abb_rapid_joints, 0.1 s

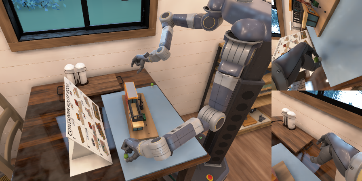R joints 31 77 -118 105 17 -92 144, 520 -157 175, 43 5 -90, 65 -71 27, 35, tips 16 12 124, 15 81 125, 6 43 74, -10 40 66, -22 39 60. L joints 58 23 -19 67 54 -76 -126, 496 423 41, 51 20 -84, -37 93 0, 7, tips 15 -31 124, 16 -62 125, 6 -44 63, -10 -42 56, -22 -41 52. Torso joints 638. Base. Camera 413 890 787, 8 -79 -61, -99 -10 1
T_ROB_R: MoveAbsJ [31.3,77.0,-118.3,105.1,16.7,-92.0,143.6], vmax, fine, tool0;
T_ROB_R: g_MoveTo 34.8;
T_ROB_R: Set_thumb [15.5,12.4,124.2];
T_ROB_R: Set_index [14.8,81.2,125.1];
T_ROB_R: Set_middle [6.4,43.3,74.4];
T_ROB_R: Set_ring [-10.2,40.0,65.9];
T_ROB_R: Set_little [-21.7,38.7,59.8];
T_ROB_L: MoveAbsJ [58.0,23.0,-19.4,66.7,54.4,-76.0,-126.5], vmax, fine, tool0;
T_ROB_L: g_MoveTo 7.4;
T_ROB_L: Set_thumb [15.2,-30.6,123.9];
T_ROB_L: Set_index [15.9,-61.7,125.3];
T_ROB_L: Set_middle [6.4,-44.3,62.7];
T_ROB_L: Set_ring [-10.2,-41.6,56.4];
T_ROB_L: Set_little [-21.7,-40.7,51.5];
Set_torso [637.6];
Set_base [0.0,0.0,0.0];

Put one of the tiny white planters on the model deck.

T_ROB_R: g_MoveTo 35.1;
T_ROB_R: Set_thumb [15.4,12.4,124.2];
T_ROB_R: Set_index [14.8,80.5,125.1];
T_ROB_R: Set_middle [6.4,43.3,74.5];
T_ROB_R: Set_ring [-10.3,40.0,65.8];
T_ROB_R: Set_little [-21.4,38.7,59.8];
T_ROB_L: MoveAbsJ [58.2,23.4,-19.2,69.1,54.0,-77.8,-124.4], vmax, fine, tool0;
T_ROB_L: g_MoveTo 0.0;
T_ROB_L: Set_thumb [16.1,-39.2,121.6];
T_ROB_L: Set_index [16.4,-53.0,123.2];
T_ROB_L: Set_middle [6.4,-45.1,62.2];
T_ROB_L: Set_ring [-10.2,-43.6,55.4];
T_ROB_L: Set_little [-21.5,-41.4,50.9];
Set_base [0.0,0.1,0.0];
